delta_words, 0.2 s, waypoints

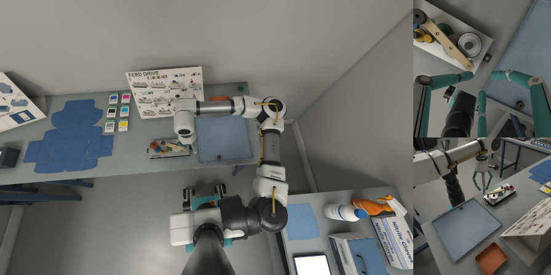R -92 876 284, -1 100 0, 100 1 5, 36, tips 0 -24 200, 21 12 199, -21 12 199. Base. Camera 1788, 0 93 36, 100 0 0

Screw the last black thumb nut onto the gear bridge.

R right 70 down 1 near 15 ccw 16 close 1t500500500i500500500m500500500 B500500500
